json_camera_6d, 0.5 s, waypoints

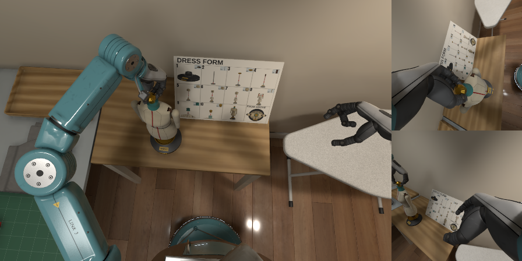R 347 -6 648, -56 33 76, -10 -94 33, 37, tips 15 11 124, 15 82 125, 6 43 74. L -135 -100 757, -27 54 80, -64 52 -57, 21, tips 18 -29 124, 24 -66 126, 6 -64 125. Base. Camera 1095, -1 -33 -95
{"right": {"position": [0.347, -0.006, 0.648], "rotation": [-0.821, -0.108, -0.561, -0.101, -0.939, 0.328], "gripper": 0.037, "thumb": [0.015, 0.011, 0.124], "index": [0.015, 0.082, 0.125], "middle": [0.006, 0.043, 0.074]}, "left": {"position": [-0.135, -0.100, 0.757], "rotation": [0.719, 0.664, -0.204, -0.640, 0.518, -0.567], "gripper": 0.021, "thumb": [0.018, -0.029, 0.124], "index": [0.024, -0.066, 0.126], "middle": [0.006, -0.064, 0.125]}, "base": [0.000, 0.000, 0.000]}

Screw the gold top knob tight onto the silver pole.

{"right": {"position": [0.347, -0.005, 0.648], "rotation": [-0.821, -0.108, -0.561, -0.101, -0.939, 0.328], "gripper": 0.037, "thumb": [0.015, 0.011, 0.124], "index": [0.015, 0.081, 0.125], "middle": [0.006, 0.043, 0.074]}, "left": {"position": [-0.135, -0.100, 0.757], "rotation": [0.690, 0.692, -0.213, -0.667, 0.493, -0.559], "gripper": 0.006, "thumb": [0.016, -0.060, 0.111], "index": [0.021, -0.046, 0.120], "middle": [0.006, -0.051, 0.119]}, "base": [0.000, 0.000, 0.000]}
